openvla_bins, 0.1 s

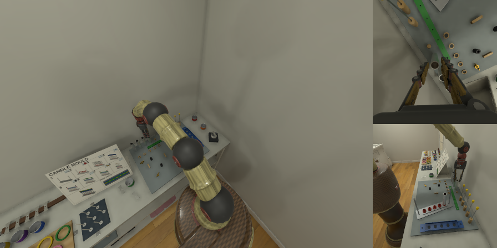R -350 92 1115, 0 65 76, 16 75 -64, 36. Base. Camera 1054, 0 -65 -76

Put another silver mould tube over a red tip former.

128 130 130 128 128 128 70 128 128 128
